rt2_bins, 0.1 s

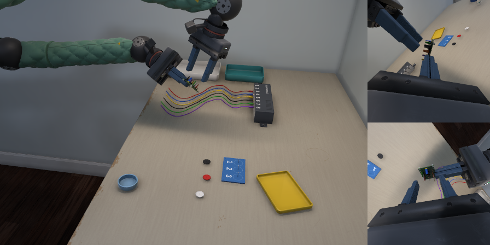R 847 -619 190, -19 25 -95, 1 97 25, 52. L 840 -577 148, 0 -97 -26, -72 18 -67, 0. Camera 162 -1219 569, 62 59 -52, 69 -72 1

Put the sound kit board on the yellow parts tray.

0 125 129 127 127 133 130 134 128 128 128 129 110 123 255
